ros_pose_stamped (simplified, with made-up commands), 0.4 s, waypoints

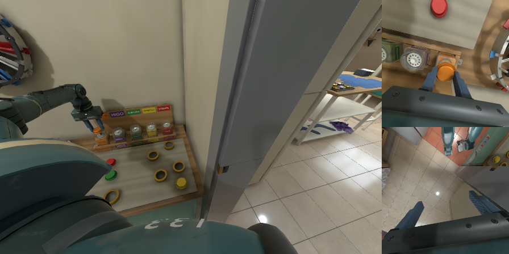R 348 -229 1291, 0 0 -100, 0 100 0, 110. L 319 722 948, -1 1 -100, -68 74 1, 38. Base. Head 29 40. Camera 104 41 1392, 67 36 -64, 48 -88 0
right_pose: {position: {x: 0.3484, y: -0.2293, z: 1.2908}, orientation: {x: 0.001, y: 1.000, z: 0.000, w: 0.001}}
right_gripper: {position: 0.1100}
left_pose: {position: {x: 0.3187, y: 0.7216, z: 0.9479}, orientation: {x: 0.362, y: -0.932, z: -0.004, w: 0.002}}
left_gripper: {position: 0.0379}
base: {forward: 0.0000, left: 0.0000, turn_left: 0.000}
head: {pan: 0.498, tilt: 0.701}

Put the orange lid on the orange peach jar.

right_pose: {position: {x: 0.3484, y: -0.2293, z: 1.2908}, orientation: {x: 0.001, y: 1.000, z: 0.000, w: 0.000}}
left_pose: {position: {x: 0.3190, y: 0.7219, z: 0.9435}, orientation: {x: 0.363, y: -0.932, z: -0.004, w: 0.002}}
left_gripper: {position: 0.0283}
